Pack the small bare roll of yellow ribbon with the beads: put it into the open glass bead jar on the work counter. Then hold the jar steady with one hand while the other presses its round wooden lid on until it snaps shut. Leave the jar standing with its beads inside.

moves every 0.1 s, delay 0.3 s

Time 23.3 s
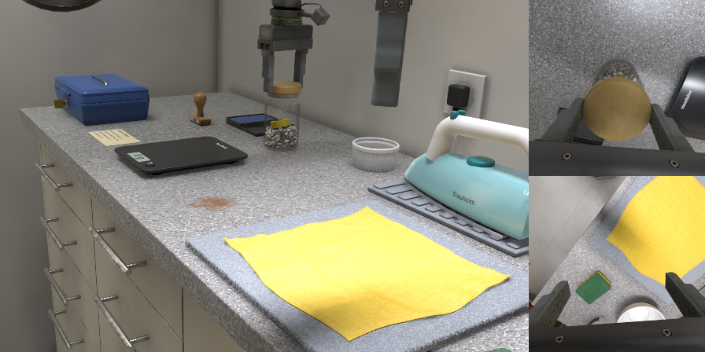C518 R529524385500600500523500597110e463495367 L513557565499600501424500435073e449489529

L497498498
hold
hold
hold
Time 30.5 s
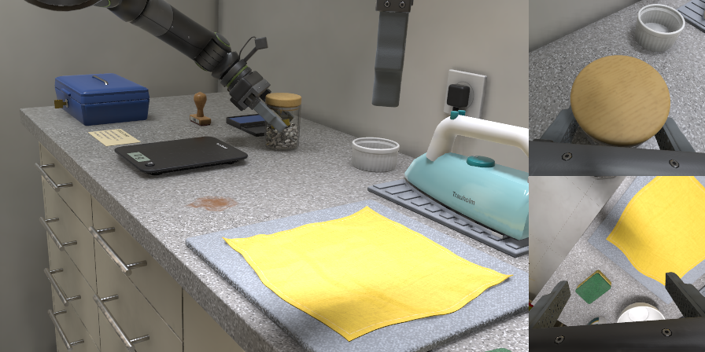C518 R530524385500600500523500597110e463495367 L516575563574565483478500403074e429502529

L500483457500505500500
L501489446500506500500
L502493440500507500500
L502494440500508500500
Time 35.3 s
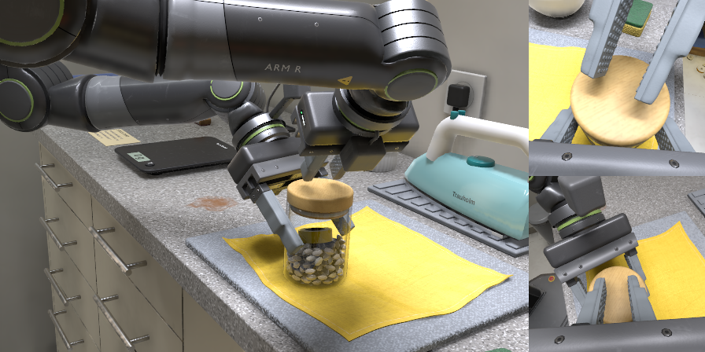C518 R519553414480571568596500528024e458504361 L521572410550564442424500435074e422541459

R497504499500499499500
R497506499
R497508498500500500500
R497510498
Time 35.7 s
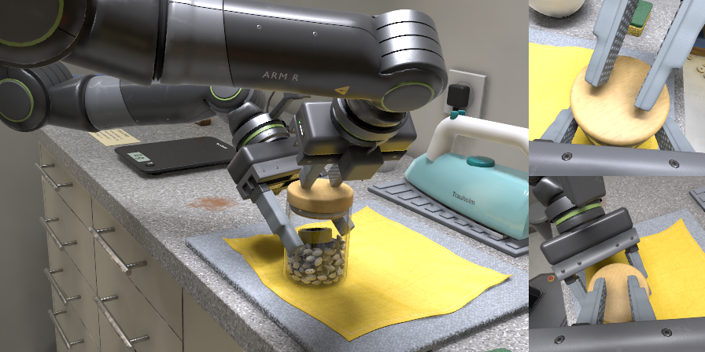C518 R518555414480571568596500528024e458503361 L521572410550564442424500435074e422541459

R498511499
R496513498
R495516497
R499499499500500500500 L499499500500500500500
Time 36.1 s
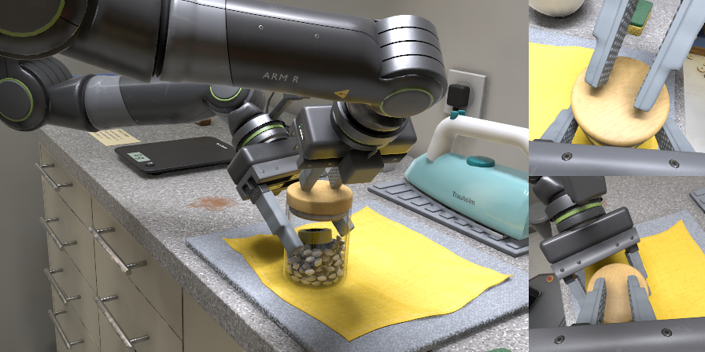C518 R519556414480570569596499529024e460502361 L521572410550564442424500435074e422541459

hold
L499500500
hold
hold
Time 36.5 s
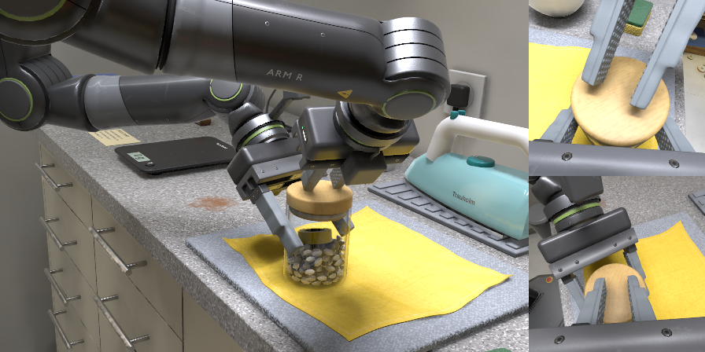C518 R519555414479569569596499529024e461500360 L521572410550564442424500435074e422541459

hold
hold
R498488496498500500500 L498493503
R499476491 L498487509500499500500
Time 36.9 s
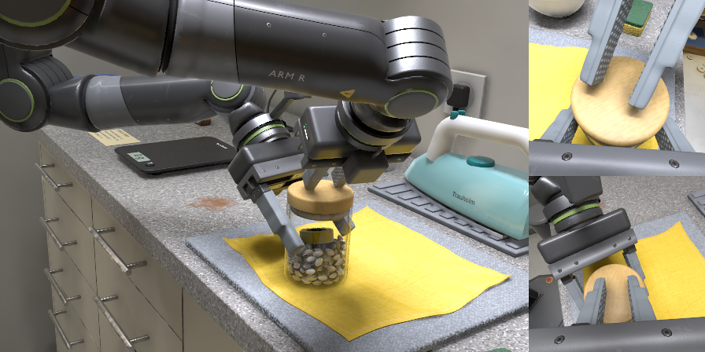C518 R519555414479569569596499529024e461501360 L521572410550564442424500435074e422541459

R502471485499501499500 L498483522500497499500
R503474479 L497482536500495499500
R504474477500500500500 L496485548500494500500
R504476478 L496489555500493500500
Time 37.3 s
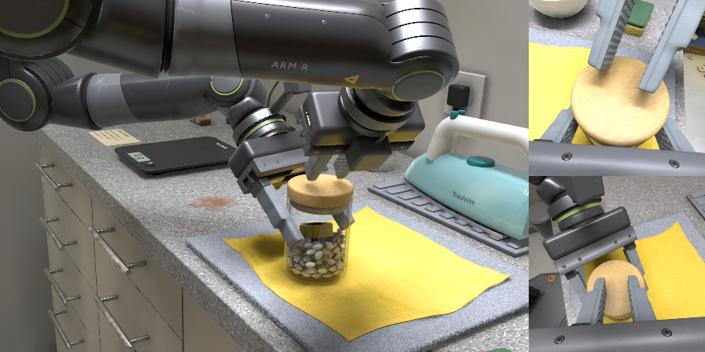C518 R520551413479570568596500529024e459503360 L521570412550565442425500434074e422541461

R503482484 L496493558500493499500
R502488489 L496494558500493499500
R499493494 L495495558500493500500
L495496558500493500500
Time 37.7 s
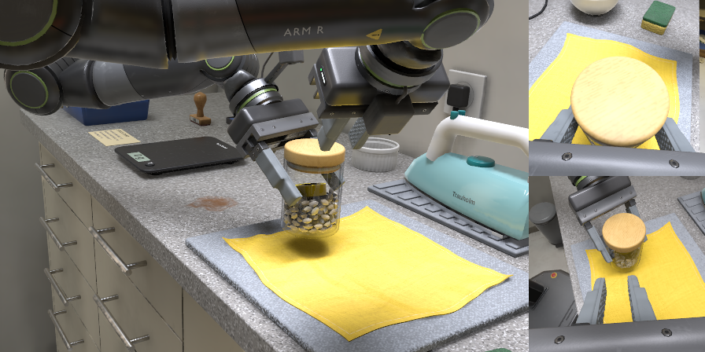C518 R522540403480571568596500529024e460503355 L520564432555565447431500428074e419538481

L495497558500493499500
L495497557501493499500
L495497557501493500500
L496498557500493500500
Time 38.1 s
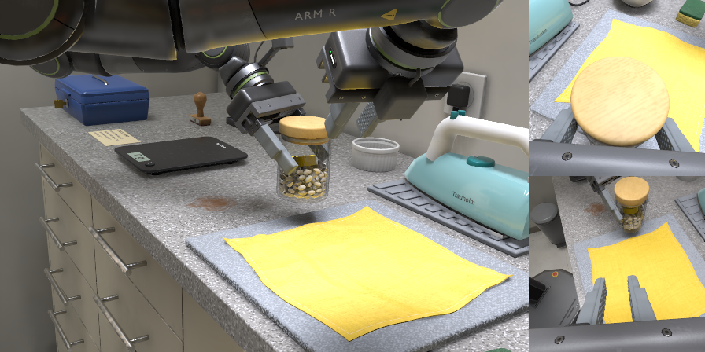C518 R523537401480571568596500529024e461502353 L519563459560564453439499421074e416527505

L496499558500493500500
L495499557501493500500
L495499554501493499500
R498499498 L495499551500494499500
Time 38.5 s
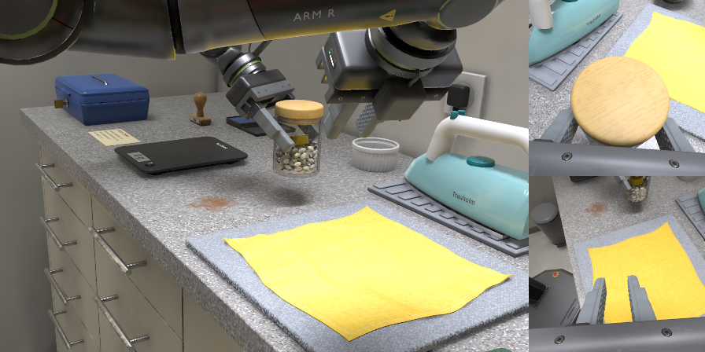C518 R523537401480571568596500529024e461502353 L519562484565564459447500415074e412512522

L495499549500494500500
L496500547500494500500
R498499499 L496500547500494500500
L496501550501494500500
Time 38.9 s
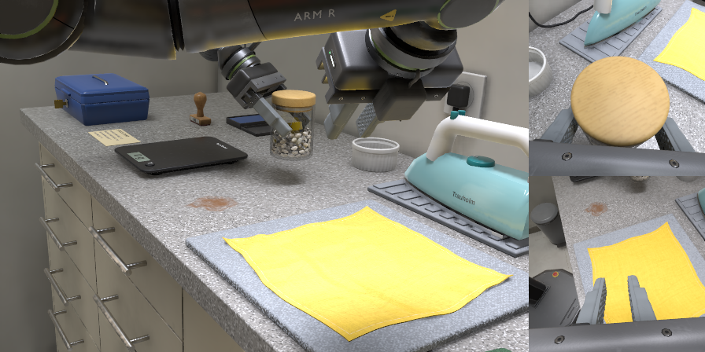C518 R523537401480571568596500529024e461502353 L518563509569564466456500410074e411500531

L495502553501493500500
L495502555500493499500
L495503554500493499500
L495505550500494500500
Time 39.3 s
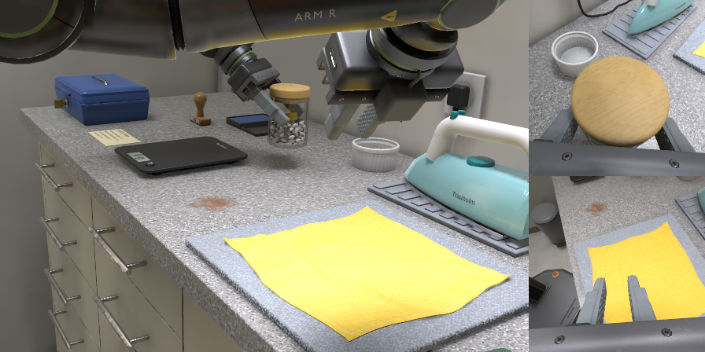C518 R523537401480571568596500529024e461502353 L517564531571565473464500407074e413495535

L496508540500495500500
L497510528500496499500
L497513514
L497514504501499500500
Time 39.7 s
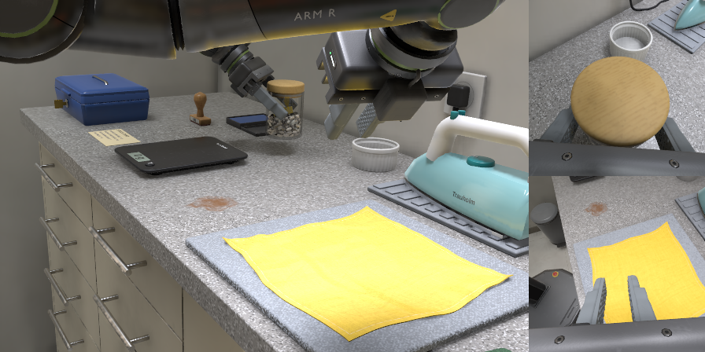C518 R523537401480571568596500529024e461502353 L516567556574565480473500404074e420495534

L498511499
L498505498
L498501498
L498498498
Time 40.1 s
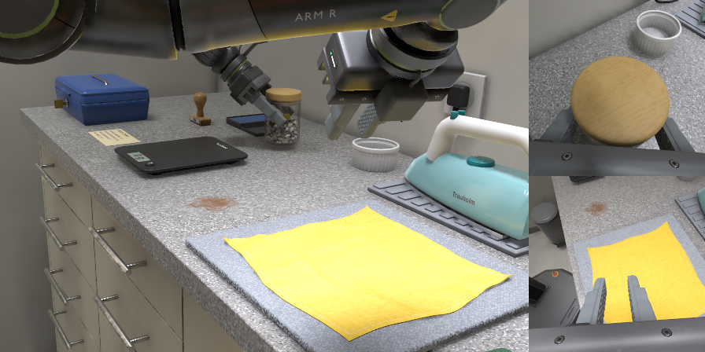C518 R523537401480571568596500529024e461502353 L516573564575564482477500403074e428501529

hold
hold
hold
hold
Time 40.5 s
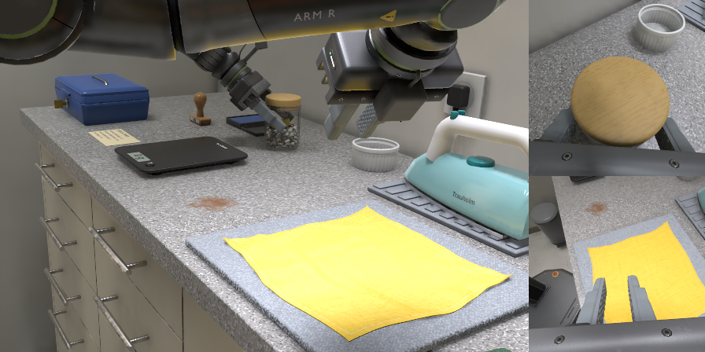C518 R523537401480571568596500529024e461502353 L516575564575564483477501403074e431502528

R499499499
hold
hold
hold
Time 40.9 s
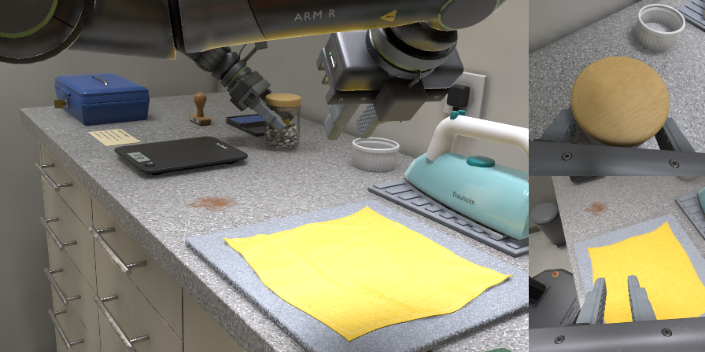C518 R523537401480571568596500529024e461502353 L516575564575564483477500403074e430502528

R498500499 L498497498
hold
hold
hold
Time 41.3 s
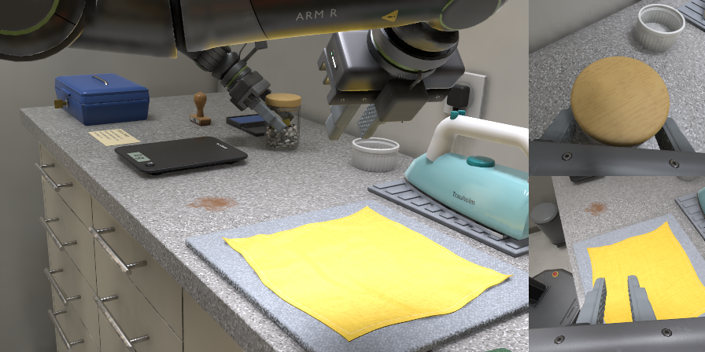C518 R524537401480571568596500529024e461502353 L516575564575564483477501403074e430502528

L498497498
hold
hold
hold
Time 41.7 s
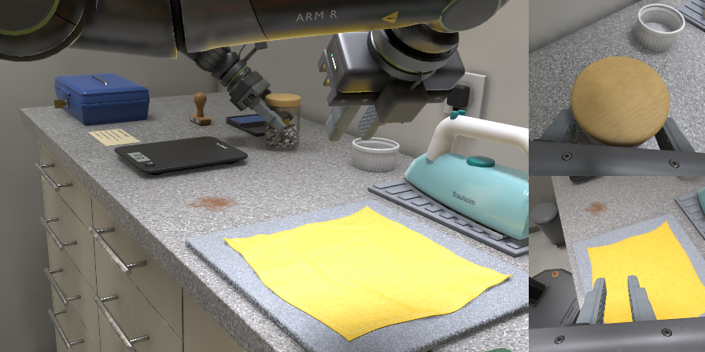C518 R524537401480571568596500529024e461502353 L516575564574564483477500403074e430502528

L498497498500500500518
L498498498
hold
hold
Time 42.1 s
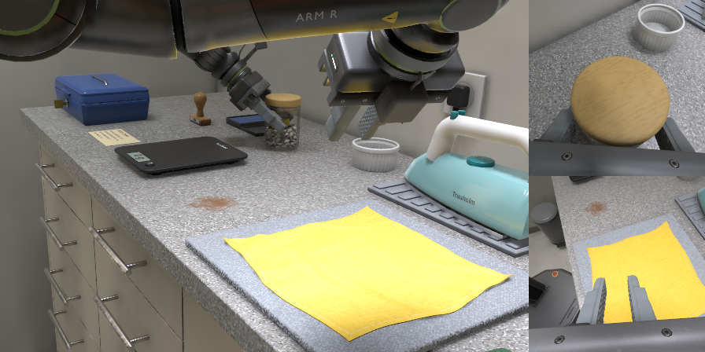C518 R524537401480571568596500529024e461502353 L516575564575564483477501403074e430502528

hold
hold
hold
L496495500
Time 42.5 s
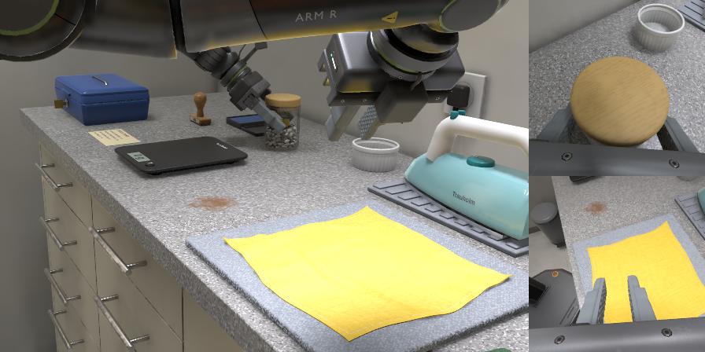C518 R524537401480571568596500529024e461502353 L516575564574564483477500403086e430502528

L491489501
L484481503
L478474503
L475469503
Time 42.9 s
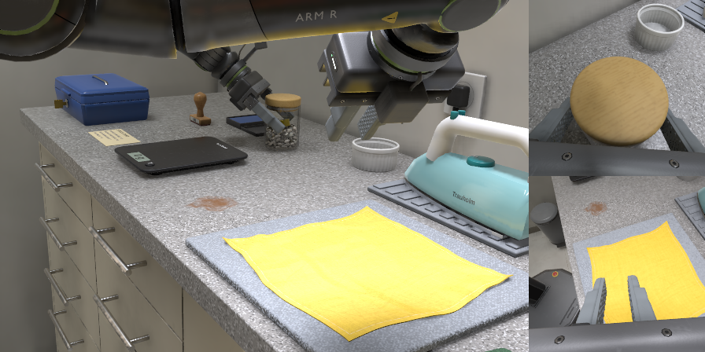C518 R524537401480571568596500529024e461502353 L516575564574565483477500403092e429502528

L474468503
R498499498 L478472502
L484479501
L491488500
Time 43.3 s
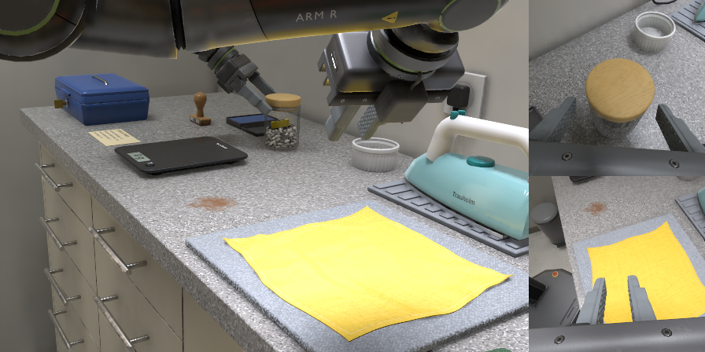C518 R523537401480571568596500529024e461502353 L508565566574565483477501403092e417492536

hold
hold
L498498499
hold
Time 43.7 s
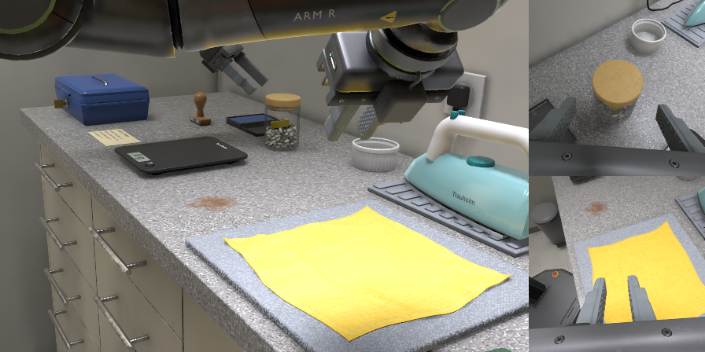C518 R523537400480571568596500529024e461502353 L501556567574565483477501403092e410480541

hold
hold
hold
L498498499
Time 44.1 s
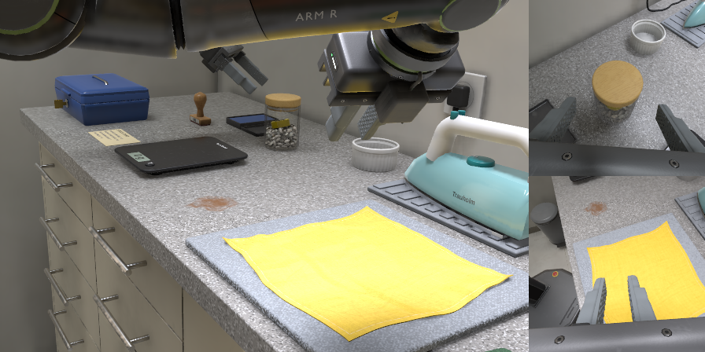C518 R524537401480571568596500529024e461502353 L501556567574564483477500403092e410480541

hold
hold
hold
hold
